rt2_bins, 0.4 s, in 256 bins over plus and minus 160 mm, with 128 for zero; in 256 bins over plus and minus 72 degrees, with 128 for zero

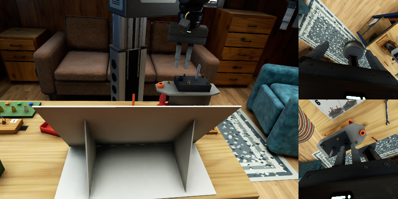R 505 -195 255, 0 0 -100, -69 -73 0, 18. L 608 281 368, 0 0 -100, 0 -100 0, 110. Base. Camera 899 -651 484, -64 55 -54, 60 79 8

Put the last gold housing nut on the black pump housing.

0 115 125 126 128 128 209 214 128 128 128 128 128 128 0 128 128 128
